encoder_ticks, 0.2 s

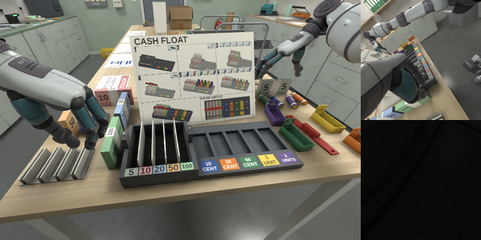R joints 128 46 -75 39 117 -103 -89, 863 -508 93, 0 3 -100, 1 100 3, 119, tips 21 -30 142, 30 146 143, 6 146 144. L joints 117 66 -57 130 118 -75 -25, 511 159 140, 1 -3 -100, 0 100 -3, 12, tips 21 -42 153, 30 -74 155, 6 -74 155. Torso joints 267. Base. Head -7 39. Camera 267 -10 367, 78 -9 -62, -12 -99 0
3510,2576,1195,2497,3384,875,1039,119,21,-30,142,30,146,143,6,146,144,3378,2802,1398,3525,3391,1194,1768,12,21,-42,153,30,-74,155,6,-74,155,267,0,0,2048,1970,2487

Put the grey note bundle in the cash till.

3508,2575,1195,2493,3384,875,1037,119,21,-30,142,30,146,143,6,146,144,3365,2878,1418,3506,3444,1153,1689,12,21,-42,153,30,-74,155,6,-74,155,268,0,0,2048,1969,2487
